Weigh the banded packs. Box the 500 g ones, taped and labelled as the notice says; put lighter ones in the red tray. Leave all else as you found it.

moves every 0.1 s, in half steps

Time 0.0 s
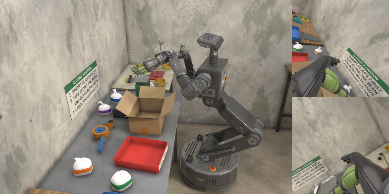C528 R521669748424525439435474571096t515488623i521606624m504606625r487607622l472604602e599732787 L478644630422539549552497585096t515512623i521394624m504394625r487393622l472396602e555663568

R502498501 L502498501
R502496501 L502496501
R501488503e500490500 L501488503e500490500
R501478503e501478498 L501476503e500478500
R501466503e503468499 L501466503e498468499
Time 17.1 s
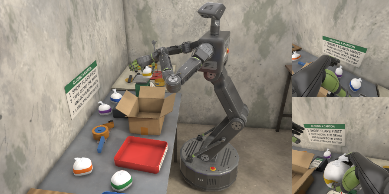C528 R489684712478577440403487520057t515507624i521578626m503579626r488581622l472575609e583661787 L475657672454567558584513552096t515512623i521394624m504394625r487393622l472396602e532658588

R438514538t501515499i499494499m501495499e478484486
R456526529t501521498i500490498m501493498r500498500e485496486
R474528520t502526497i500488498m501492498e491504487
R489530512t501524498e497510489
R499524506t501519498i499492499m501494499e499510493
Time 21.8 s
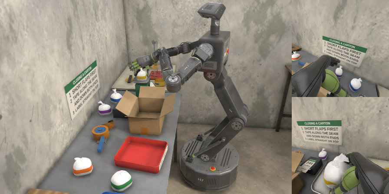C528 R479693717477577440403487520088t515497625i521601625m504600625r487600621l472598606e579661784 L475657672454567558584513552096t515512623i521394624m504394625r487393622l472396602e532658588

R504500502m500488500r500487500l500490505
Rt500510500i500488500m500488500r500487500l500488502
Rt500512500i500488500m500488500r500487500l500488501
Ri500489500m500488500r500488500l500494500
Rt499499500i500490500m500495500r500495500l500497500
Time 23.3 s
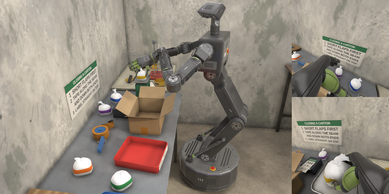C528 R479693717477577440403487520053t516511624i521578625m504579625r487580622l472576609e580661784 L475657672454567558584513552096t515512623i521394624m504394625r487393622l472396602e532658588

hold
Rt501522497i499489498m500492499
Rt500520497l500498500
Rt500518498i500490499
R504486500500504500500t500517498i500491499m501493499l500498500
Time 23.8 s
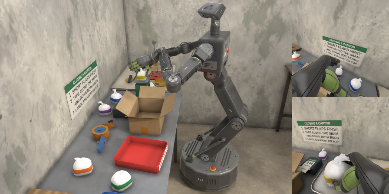C528 R479693717477577440403487520052t516511624i521577625m503578625r487580622l472575609e579661784 L475657672454567558584513552096t515512623i521394624m504394625r487393622l472396602e532658588

R504470500500510500500t500515499i500492499m501494499
R506460501500520500500t500515499
R506460501501528498500t500515499i500492499
R506462501501534498500t500517498
R505466503502536501500t500521498i500490499m500493499e488504483
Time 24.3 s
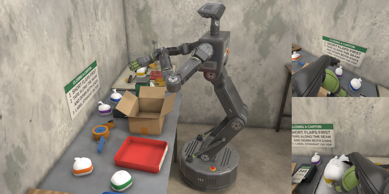C528 R480684718465577447410488542053t515509624i521577625m504578625r487579622l472574609e579663782 L475657672454567558584513552096t515512623i521394624m504394625r487393622l472396602e533658588

R505472507503536499500t501523498r500497499
R507474508501534498500
R506474510501534498500t501520498
R508478511502532501500t501517498i499492499r500498500
R507476517502526501500t500515499i499493499m501494499
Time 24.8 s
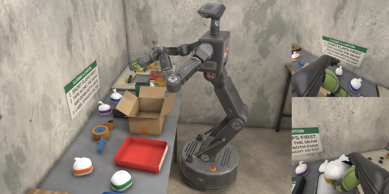C528 R480679720452578461426487566052t515510624i521576625m503578625r487579621l472574609e576664777 L475657672454567558584513552096t515512623i521394624m504394625r487393622l472396602e532658588

R507472522501518498500t500514499i499494499m501495499r500499500
R506474519501510498500t500514499i500494499
R504486509t501517499i500493499m501494499r500498500
Rt501521498i500490499m501493499
Rt501523497i499489498l501498500
hold
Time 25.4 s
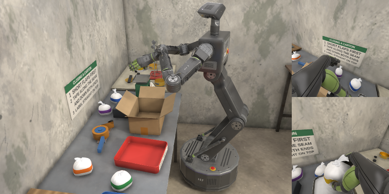C528 R481676724449579466432488572052t515509624i521575625m504577626r487579622l472574609e575663776 L475657672454567558584513552096t515512623i521394624m504394625r487393622l472396602e532658588

Rt501521498i500491499
Rt501517499i500493500m501494499
Rt501514499i500495500m500495499 B499502500
Rt501512499i500495499 B498506500
Rt501512499i500495499m500496499r500499500 B496511500
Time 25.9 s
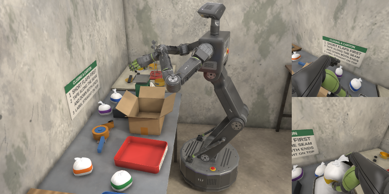C528 R480676723449579465432488572054t514508624i521576626m503577626r487578622l472573609e574663775 L475657671454567558584513552096t515512623i521394624m504394625r487393622l472396602e532658587

Rt501514499m501495499 B493516500
Rt501519499i499493499m501494499r500498500 B491521500
Rt502523498i499490499m501493499 B489525500
B487530500
Ri500491499 B486534500
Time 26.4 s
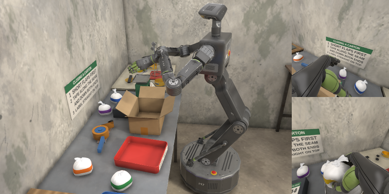C528 R480676710449579465432488572052t515509624i521575626m504577626r487578622l472573609e574663762 L474657658454567558584513552096t515512623i521394624m504394625r487393622l472396602e532658573

Rt501518499i500493499m500495499 B484538500
Rt501515499i500495499 B483542500
Rt501513499i500496499m500496499 B481546499
Rt501513499 B480549499
Rt501515499i500494499 B478551500
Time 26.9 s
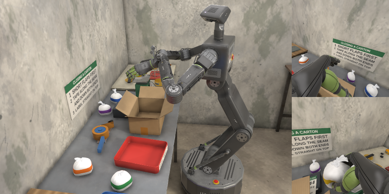C528 R478676685449579466432488572054t515507624i521576625m503577625r487578622l472573609e572663737 L472657633454567558584513552096t515512623i521394624m504394625r487393622l472396602e530658549

Rt501520499i499491499m501494499 B477555500
Rt501523498i499490499m501493499r500497499 B476557500
B475559500
Rt501521498 B475561500
Rt501518499i500493499m500495499r501498500 B474562500
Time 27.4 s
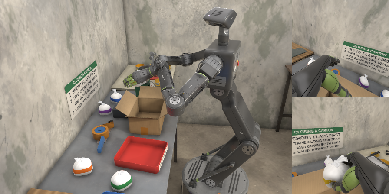C528 R476676651449579466432488572052t514509624i521575625m504577626r487578621l472573609e570663703 L470657599454567558584513552096t515512623i521394624m504394625r487393622l472396602e528658515

Rt501515499i500495499r501499500 B474563499
Rt501514499m501496499 B474563499
Ri500495499r500499500 B474564500
Rt501516499i500493499m501495499 B473563500
Rt501521498i500492499m500494499r500498500 B473562500
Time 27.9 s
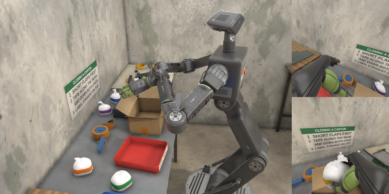C528 R473676614449579466432488572054t514508624i521576625m504578626r488578622l472573609e567663666 L467657562454567558585513552096t515512623i521394624m504394625r487393622l472396602e525658478

Rt502522498i499491499m500493499 B474561500
B475560500
Rt501520498 B476558499
Rt501517499i500493499m501495499 B477556499
Rt501515499i500494499 B478554500
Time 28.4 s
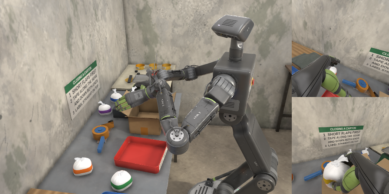C528 R471676580449579466432488573052t515509624i521575625m503577626r488578622l472573609e565663632 L465657527454567559585513552096t515512623i521394624m504394625r487393622l472396602e522658444

Rt501514499i500495499m501496499 B479550500
Rt501514499 B480547500
Rt501516499i500494499m500495499 B481544500
Rt501520499i500492499m500494499 B483541500
Rt501522498i500491499m500493499 B485537500
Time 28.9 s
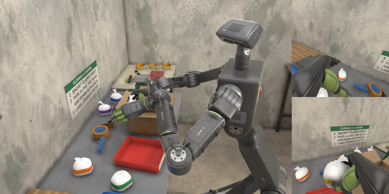C528 R469676552449579466432488573054t515508624i521576625m504578626r488578622l472573609e564663605 L463657500454567559585513552096t515512623i521394624m504394625r487393622l472396602e520658416

B487532500
Rt501520498 B488528500
Rt501518499i499493499m501494499 B490523500
Rt501516499i499494499m501495499 B492519499
Rt501515499i500495499 B494514500
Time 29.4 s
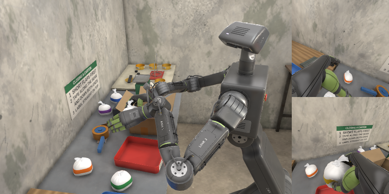C528 R468676537449579466432488573053t515508624i521575625m504577626r488578622l472573609e563663589 L462657485454567559585513552096t515512623i521394624m504394625r487393622l472396602e519659401

Ri500494499m500495499 B496509500
Rt501518499i500493499m500494499
Rt501520498i499492499
hold
hold
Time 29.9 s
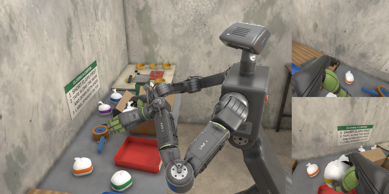C528 R468676535449579466432488573053t515509624i521576625m504578626r488578622l472573609e563663587 L462657483454567559585513552096t515512623i521394624m504394625r487393622l472396602e519659399

Rt501519498
Rt501517499i500493499
Rt501516499
Ri500494499
Rt501516499
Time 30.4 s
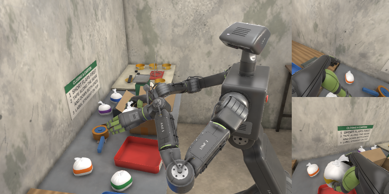C528 R468676534449579466432488573053t514509624i521576625m504578626r488578622l472573609e562663586 L462657482454567559585513552096t515512623i521394624m504394625r487393622l472396602e519658398

Rt501517499i500493499
hold
R503496499t501518498
R498516495500502500500
R492542489500506500500
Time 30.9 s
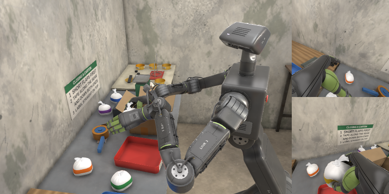C528 R467679534449579467433488573053t514509624i521576625m504578626r488578622l472573609e562663586 L462657482454567559585513552096t515512623i521394624m504394625r487393622l472396602e519658398

R491570487500512500500t501517499
R496588487500518500500e499538457
R502600487503522499500t501516499e503540454
R505602494502522501500e505542453
R510602498500518500500e510542458
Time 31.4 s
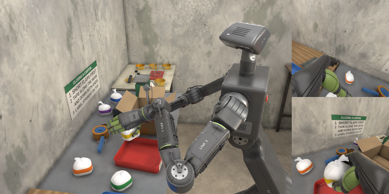C528 R465705531444580476447488584053t514508624i521576625m504578626r488578622l472573609e563674575 L462657482454567559585513552096t515512623i521394624m504394625r487393622l472396602e519658398

R511600501500514500500e511536461
R509592500500510500500e511530465
R506582501e505518473
R502570501e495504479
R499558506e491500482
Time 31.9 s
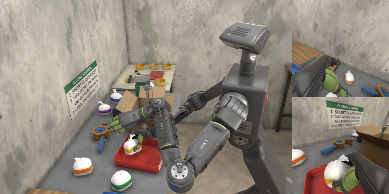C528 R466729531443580480452487587053t514508624i521576625m504578626r488578622l472573609e565681567 L462657482454567559585513552096t515512623i521394624m504394625r487393622l472396602e519658398

R497542505
R501532503
R502516501
hold
hold
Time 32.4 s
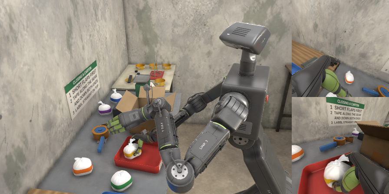C528 R465735532443579480452488587053t514508624i521576625m504578626r488578622l472573609e565682564 L462657482454567559585513552096t515512623i521394624m504394625r487393622l472396602e519658398

hold
R504494502
Rt501510501i500499501m501500500r500503501l500505500
Rt501495502i500513502m500514501r500514501l499518499
Rt501483500i500525500m500523500r500520500l499527495
Rt501482498i500525498m500524499r500523499l500522494
Rt501484496i500517496m500516498l502511495
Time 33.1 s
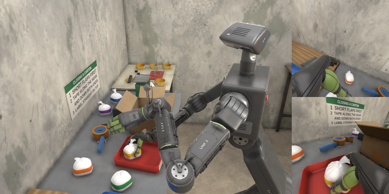C528 R465735532443579480452487587092t515493625i521600626m504599627r487598623l471599605e565682564 L462657482454567559585513552096t515512623i521394624m504394625r487393622l472396602e519658398

Rt500493498i500506498m500507499r500508499l501505497
Rt500499500l500504498
hold
hold
hold
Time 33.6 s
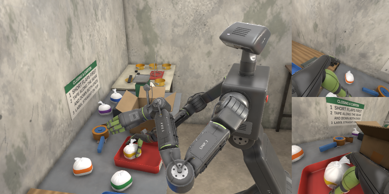C528 R465735532443580480452488587096t515488623i521603625m504606626r487606622l472604602e565682564 L462657482454567559585513552096t515512623i521394624m504394625r487393622l472396602e519658398

Rm500499500
hold
hold
hold
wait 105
Ri500504499
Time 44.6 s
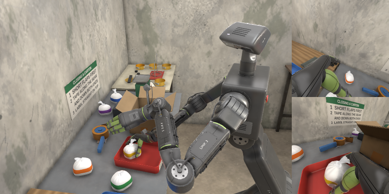C528 R465735532443580480452488587096t515488623i521603625m504606626r487606622l472604602e565682564 L462657482454567559585513552096t515512623i521394624m504394625r487393622l472396602e519658398

hold
Ri500503499
Ri499500500
Ri500499500
hold
hold
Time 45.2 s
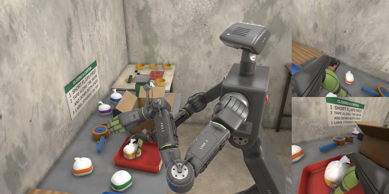C528 R465735532443580480452488587096t515488623i521605624m504606626r487606622l472604602e565682564 L462657482454567559585513552096t515512623i521394624m504394625r487393622l472396602e519658398

hold
R504468502t500499499i500502499m500504498r500504498l500503498
R504436500t500493496i500507496m500507496r500507496l501504497
R503410499e487474527
R500396496500502500500l500504497e481466524
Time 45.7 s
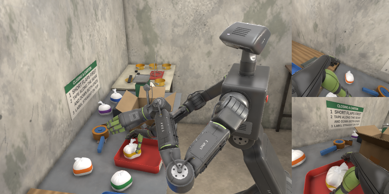C528 R466724532443580480452488587096t515483620i521610621m504612622r487612618l473605602e564679569 L462657482454567559585513552096t515512623i521394624m504394625r487393622l472396602e519658398

R499390493e478464518
R500390496499502502500e479464514
R501390503e482464518
R503392508500500504500e483462521
R508400515500502504500e487462522
